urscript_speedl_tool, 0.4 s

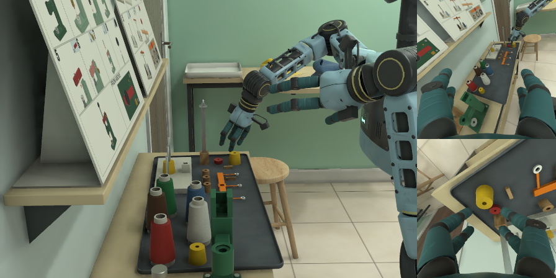R 64 543 1533, -36 91 19, -47 0 -88, 47, tips 18 -31 131, 19 31 131, -19 31 131, -19 -31 131. L 168 238 865, -50 42 75, 86 29 41, 112, tips 19 66 131, 19 -66 131, -19 -66 131, -19 66 131. Base. Camera 621, -1 33 94, 100 2 0

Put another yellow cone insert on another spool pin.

speedl(in_tool([0.000, 0.000, 0.000, 0.00, 0.00, 0.00]), a=5) # right
rq_move(148) # right
set_thumb([0.000, 0.000, 0.000]) # right
set_index([0.000, 0.000, 0.000]) # right
set_middle([0.000, 0.000, 0.000]) # right
set_ring([0.000, 0.000, 0.000]) # right
speedl(in_tool([0.000, 0.000, 0.000, 0.00, 0.00, 0.00]), a=5) # left
rq_move(0) # left
set_thumb([0.000, 0.000, 0.000]) # left
set_index([0.000, 0.000, 0.000]) # left
set_middle([0.000, 0.000, 0.000]) # left
set_ring([0.000, 0.000, 0.000]) # left
set_base([0.000, 0.000, 0.000])
